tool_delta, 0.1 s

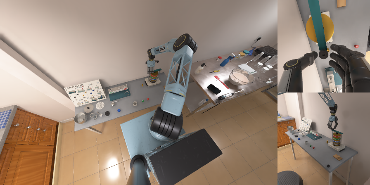R 149 914 914, 0 100 0, 9 0 -100, 39, tips 0 -32 176, 30 29 178, 0 30 178, -30 29 178. Camera 1201, 0 85 52, 100 0 0

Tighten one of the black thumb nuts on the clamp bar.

R500500500500500501489t500507500i500495500m500493500r500496500
